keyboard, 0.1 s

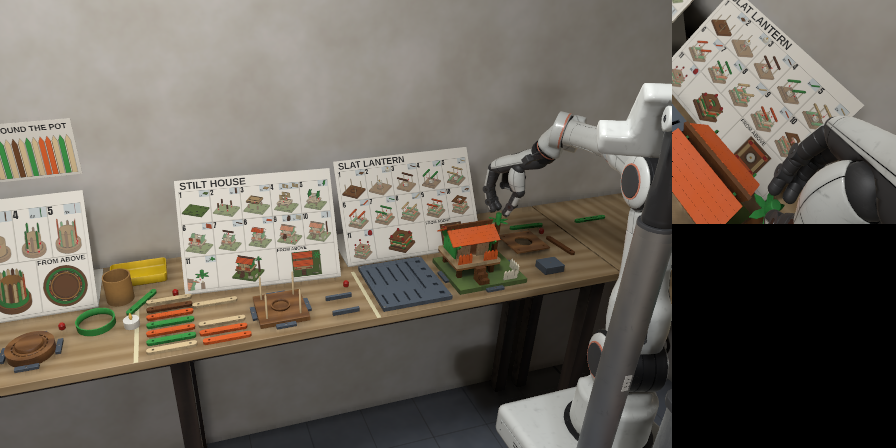R 453 703 1430, -4 100 1, -56 -3 83, 16, tips 22 48 176, 34 84 178, 9 87 177, -14 57 92, -30 56 83. Base. Camera 871, 0 46 89, 100 1 0

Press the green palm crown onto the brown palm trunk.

> d4 r12 s12 thumb 0 -4 1 index 0 2 0 middle 0 2 1 ring 0 -1 3 little -1 -1 3
